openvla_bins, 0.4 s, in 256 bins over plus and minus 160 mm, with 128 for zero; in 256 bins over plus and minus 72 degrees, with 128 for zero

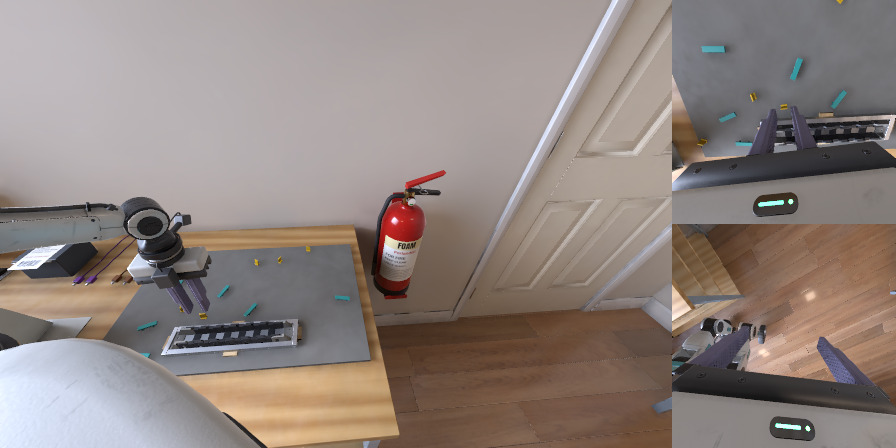R 463 245 119, 0 80 60, 85 32 -42, 128. L -333 196 569, 0 80 60, 99 -10 13, 26. Base. Head 31 37. Camera 561, 0 -80 -60

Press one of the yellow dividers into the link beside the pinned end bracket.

128 128 128 128 128 128 255 128 142 140 128 128 128 53 128 128 128 128 128
